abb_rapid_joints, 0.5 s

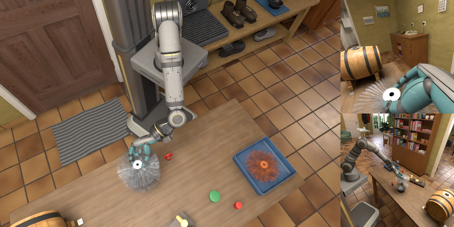R joints 55 29 8 109 86 -52 16, 295 -476 206, 35 -71 -61, -90 -45 1, 15, tips 13 19 105, 13 56 105, 6 38 53. Torso joints 528. Base. Camera 517 -578 956, -30 38 -87, 79 61 0
MoveAbsJ [54.7,29.5,7.8,109.4,86.0,-51.9,16.2], vmax, fine, tool0;
g_MoveTo 15.2;
Set_thumb [13.5,19.4,104.6];
Set_index [12.7,56.3,105.1];
Set_middle [5.6,38.2,52.7];
Set_torso [527.8];
Set_base [0.0,0.0,0.0];

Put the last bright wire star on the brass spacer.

MoveAbsJ [53.7,35.0,6.7,108.9,81.8,-52.1,22.5], vmax, fine, tool0;
g_MoveTo 0.5;
Set_thumb [14.0,33.1,101.4];
Set_index [15.0,43.9,102.0];
Set_middle [5.6,38.2,52.6];
Set_base [-0.1,-0.1,0.0];
